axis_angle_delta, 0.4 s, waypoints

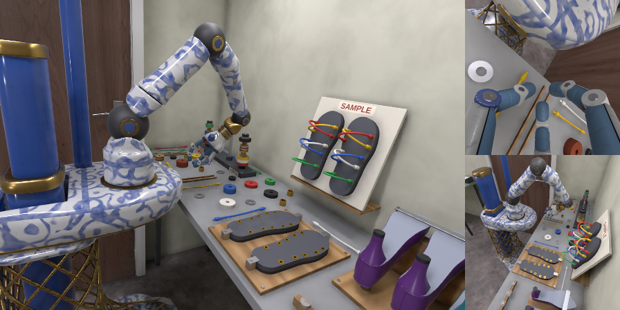R 314 118 118, -68 16 -72, -11 94 32, 21, tips 0 -18 146, 16 9 146, -16 9 146. Base. Camera -55 -769 451, 50 82 -29, 86 -49 9

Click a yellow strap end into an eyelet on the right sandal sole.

position: 0.0 0.4 -4.6; rotation: 0.47 0.85 0.21 7.0; gripper: 2.1; thumb: 0.0 0.0 0.0; index: 0.0 0.0 0.0; middle: 0.0 0.0 0.0
base: 0.0 0.0 0.0
